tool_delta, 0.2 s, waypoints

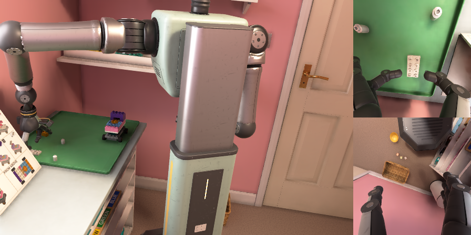R 136 624 1435, 0 100 0, -94 0 -33, 126, tips 0 -75 145, 23 74 147, 0 74 147, -23 74 147. L -553 675 1146, 1 100 6, -11 6 -99, 42, tips 0 33 130, 23 -103 128, 0 -27 131, -23 -103 128. Base. Camera 716, 3 39 92, 100 -9 0

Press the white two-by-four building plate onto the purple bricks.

R500500500500500500500 L500502501500500500496t500497500i500500501m500501500r500501500 B500500500
